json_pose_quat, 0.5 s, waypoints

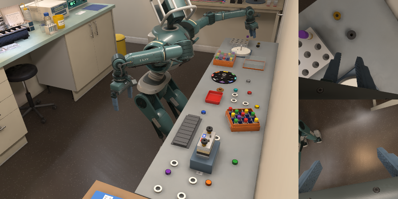R 57 -589 192, 0 0 -100, 0 -100 0, 110. L 402 737 106, 22 23 -95, 71 -71 0, 29. Base. Camera 721 -1467 915, -43 72 -55, 88 48 -5
{"right": {"position": [0.057, -0.589, 0.192], "rotation": [0.001, 1.000, 0.000, 0.000], "gripper": 0.110}, "left": {"position": [0.402, 0.737, 0.106], "rotation": [0.063, -0.912, -0.378, -0.149], "gripper": 0.029}, "base": [0.000, 0.000, 0.000]}

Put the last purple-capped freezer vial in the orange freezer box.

{"right": {"position": [0.057, -0.590, 0.192]}, "left": {"position": [0.402, 0.736, 0.107]}, "base": [0.000, 0.061, 0.058]}
